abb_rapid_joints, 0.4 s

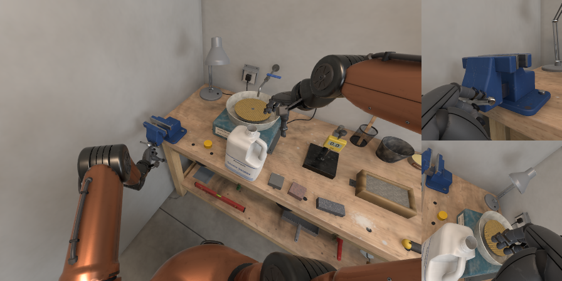R joints 18 -15 9 120 -14 36 -6, 382 -283 410, 0 0 -100, 100 0 0, 81, tips 13 -10 103, 18 89 104, 3 90 105, -11 90 102. L joints -7 77 -27 87 -25 -58 64, 651 98 47, 44 -66 -61, -90 -33 -30, 66, tips 13 11 103, 15 -99 99, 5 -37 62, -9 -34 55. Torso joints 238. Camera 56 -18 746, 66 -16 -74, -23 -97 0
T_ROB_R: MoveAbsJ [17.9,-15.1,9.1,119.7,-14.3,35.9,-6.4], vmax, fine, tool0;
T_ROB_R: g_MoveTo 80.6;
T_ROB_R: Set_thumb [12.5,-10.3,103.3];
T_ROB_R: Set_index [17.8,89.0,104.3];
T_ROB_R: Set_middle [3.3,89.6,105.3];
T_ROB_R: Set_ring [-10.6,89.9,102.2];
T_ROB_L: MoveAbsJ [-6.6,77.0,-26.7,87.2,-24.8,-58.3,63.8], vmax, fine, tool0;
T_ROB_L: g_MoveTo 65.7;
T_ROB_L: Set_thumb [12.7,10.6,103.2];
T_ROB_L: Set_index [14.5,-98.8,99.4];
T_ROB_L: Set_middle [5.0,-36.6,62.4];
T_ROB_L: Set_ring [-8.6,-33.8,55.2];
Set_torso [237.5];

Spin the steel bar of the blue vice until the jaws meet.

T_ROB_R: MoveAbsJ [17.9,-14.9,9.4,119.5,-14.5,36.0,-6.1], vmax, fine, tool0;
T_ROB_L: MoveAbsJ [2.6,90.2,-26.1,64.3,-30.8,-52.2,69.4], vmax, fine, tool0;
T_ROB_L: g_MoveTo 57.5;
T_ROB_L: Set_thumb [12.6,10.3,103.3];
T_ROB_L: Set_index [16.1,-85.1,105.0];
T_ROB_L: Set_middle [4.8,-36.1,63.1];
T_ROB_L: Set_ring [-8.6,-33.8,55.1];
